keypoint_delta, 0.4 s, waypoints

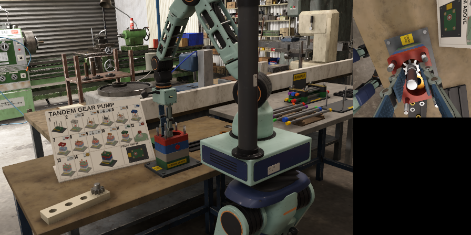R -65 446 1365, 0 100 0, -55 0 83, 33. Base. Camera 608, -1 27 96, 100 5 0

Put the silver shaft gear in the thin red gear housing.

R500491500498500503503500496 B500500500
